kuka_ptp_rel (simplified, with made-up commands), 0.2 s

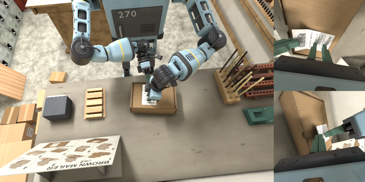R joints 87 8 -114 116 9 -94 30, 419 36 100, 85 14 -51, 52 -7 85, 0. L joints 79 19 -74 83 77 -83 144, 490 24 99, -3 -25 -97, 99 -12 0, 17. Torso joints 503. Base. Camera 838 -39 840, -47 0 -89, 8 100 -4

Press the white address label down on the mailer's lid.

R: PTP_REL {A1 -0.21, A2 0.08, A3 -0.15, A4 -0.19, A5 -0.08, A6 0.29, A7 0.10}
R: GRIP(0.0)
L: PTP_REL {A1 -0.35, A2 -0.39, A3 -1.70, A4 -1.28, A5 0.07, A6 1.90, A7 -0.51}
SET_torso({t1 0.9})
